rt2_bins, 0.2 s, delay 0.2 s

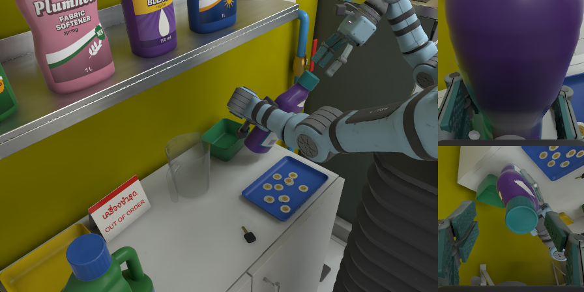R 450 -176 281, 34 52 -79, -74 66 11, 80. L 516 -60 118, 7 -73 -68, -95 16 -27, 58. Camera 25 665 725, 56 -55 -62, -72 -69 -4

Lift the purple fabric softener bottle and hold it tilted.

0 128 128 128 128 128 128 86 128 128 128 128 128 128 152
